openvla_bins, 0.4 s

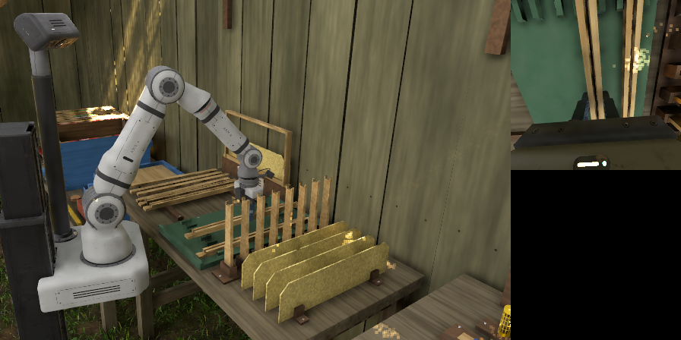R -28 163 1523, -4 94 35, 59 30 -75, 24. Base. Camera 748, 3 -94 -34

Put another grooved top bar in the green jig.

129 133 128 128 128 128 1 128 128 128
